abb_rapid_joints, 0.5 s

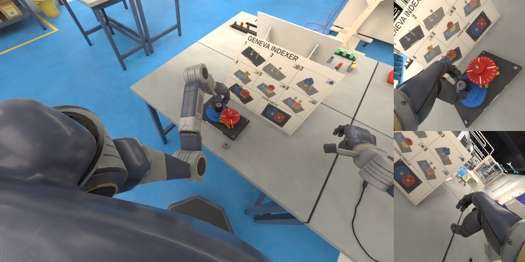R joints 71 85 -118 103 9 -35 82, 550 -328 136, 34 -9 -94, 94 2 34, 43, tips 15 18 124, 24 76 125, 6 76 125, -10 40 66, -22 39 60. L joints -29 36 46 82 2 -84 -50, 568 140 84, -1 0 -100, -83 56 1, 33, tips 15 -23 125, 24 -71 125, 6 -71 125, -10 -41 63, -22 -39 57. Torso joints 596. Camera 94 27 661, 45 22 -87, 43 -90 0
T_ROB_R: MoveAbsJ [71.3,85.0,-117.6,102.7,9.3,-35.0,82.4], vmax, fine, tool0;
T_ROB_R: g_MoveTo 43.4;
T_ROB_R: Set_thumb [15.4,17.8,124.0];
T_ROB_R: Set_index [23.6,76.3,124.8];
T_ROB_R: Set_middle [6.0,76.0,124.8];
T_ROB_R: Set_ring [-10.3,40.3,66.4];
T_ROB_R: Set_little [-21.6,38.7,59.9];
T_ROB_L: MoveAbsJ [-29.1,36.3,45.9,82.1,2.3,-84.0,-49.9], vmax, fine, tool0;
T_ROB_L: g_MoveTo 33.0;
T_ROB_L: Set_thumb [15.1,-22.6,124.6];
T_ROB_L: Set_index [23.7,-70.6,125.1];
T_ROB_L: Set_middle [6.0,-70.7,125.5];
T_ROB_L: Set_ring [-9.9,-40.6,63.4];
T_ROB_L: Set_little [-21.7,-39.4,56.8];
Set_torso [596.2];

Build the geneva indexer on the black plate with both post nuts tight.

T_ROB_R: MoveAbsJ [71.2,84.8,-117.7,102.6,9.2,-34.9,82.4], vmax, fine, tool0;
T_ROB_R: g_MoveTo 43.3;
T_ROB_R: Set_thumb [15.5,18.5,124.0];
T_ROB_R: Set_index [23.5,75.6,124.8];
T_ROB_R: Set_middle [5.9,76.0,124.8];
T_ROB_R: Set_ring [-10.4,40.4,66.4];
T_ROB_R: Set_little [-21.4,38.6,59.9];
T_ROB_L: MoveAbsJ [-49.2,36.8,50.7,83.5,-43.4,-72.7,23.5], vmax, fine, tool0;
T_ROB_L: Set_thumb [14.4,-22.3,124.7];
T_ROB_L: Set_index [23.6,-70.5,125.0];
T_ROB_L: Set_middle [6.0,-70.8,125.4];
T_ROB_L: Set_ring [-9.8,-40.7,65.6];
T_ROB_L: Set_little [-21.4,-39.5,58.4];
